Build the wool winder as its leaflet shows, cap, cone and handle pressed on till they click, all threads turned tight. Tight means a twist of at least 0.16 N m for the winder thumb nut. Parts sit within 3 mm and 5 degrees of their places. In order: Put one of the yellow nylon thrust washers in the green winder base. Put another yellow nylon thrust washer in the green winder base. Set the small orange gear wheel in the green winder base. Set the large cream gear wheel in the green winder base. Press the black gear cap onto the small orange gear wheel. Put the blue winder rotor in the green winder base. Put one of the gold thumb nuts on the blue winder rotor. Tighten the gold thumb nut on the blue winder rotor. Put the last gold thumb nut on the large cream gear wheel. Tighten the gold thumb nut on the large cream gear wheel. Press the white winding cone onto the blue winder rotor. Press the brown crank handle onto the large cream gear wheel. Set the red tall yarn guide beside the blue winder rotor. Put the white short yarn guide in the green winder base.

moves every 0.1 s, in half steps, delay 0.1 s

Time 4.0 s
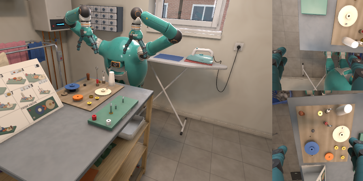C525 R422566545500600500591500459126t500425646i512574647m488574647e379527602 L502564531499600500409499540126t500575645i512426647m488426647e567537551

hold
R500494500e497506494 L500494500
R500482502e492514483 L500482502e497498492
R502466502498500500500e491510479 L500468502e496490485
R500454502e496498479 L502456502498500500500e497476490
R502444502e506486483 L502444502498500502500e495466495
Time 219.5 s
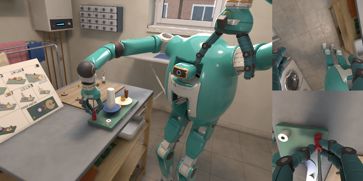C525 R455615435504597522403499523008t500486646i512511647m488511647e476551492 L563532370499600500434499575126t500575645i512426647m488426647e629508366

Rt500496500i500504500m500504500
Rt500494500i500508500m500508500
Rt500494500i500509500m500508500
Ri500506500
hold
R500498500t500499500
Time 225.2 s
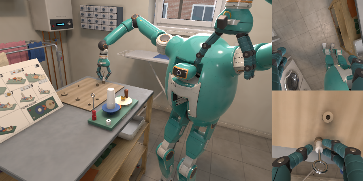C525 R447619561500600500403500524018t500482646i512517647m488517647e502520590 L563532370499600500434499575126t500575645i512426647m488426647e629509366

Rt500505500i500494500m500494500
Rt500505500i500494500m500494500
Rt500505500i500494499m500493499
Rt500502499i500498499m500497499
Rt500505498i500496498m500496498
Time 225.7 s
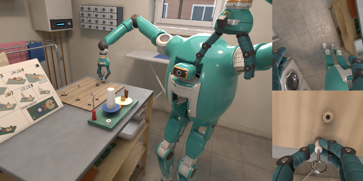C525 R447619561500600500403500524007t500487646i512510647m488511648e502520590 L563532370499600500434499575126t500575645i512426647m488426647e629509366

Rt500508496i500494497m500494497
hold
Rt500509496i500493497m500493497
Rt500508497
hold
hold
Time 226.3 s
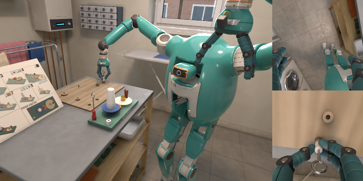C525 R447619561500600500403500524005t500488645i512510647m488510647e502520590 L563532370499600500434499575126t500575645i512426647m488426647e629509366

R500492500
R500482500
R500470500
R500458500
R502442498
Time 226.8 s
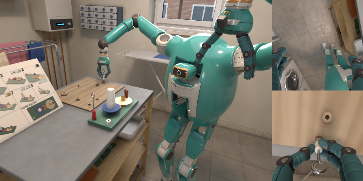C525 R447615561500600500403500524005t500487645i512510647m488510647e504519590 L563532370499600500434499575126t500575645i512426647m488426647e629509366

R502430496
R503416488e525494513
R505406476
R509406461
R513410447
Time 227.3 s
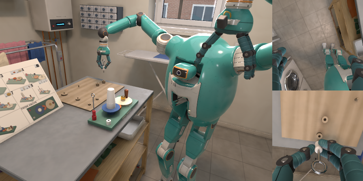C525 R448595558500600500403500524005t500487645i512510647m488510647e510516593 L563532371499600500434499575126t500575645i512426647m488426647e629508366

R514420433
R516432421
R519444414
R520452406
R520462402
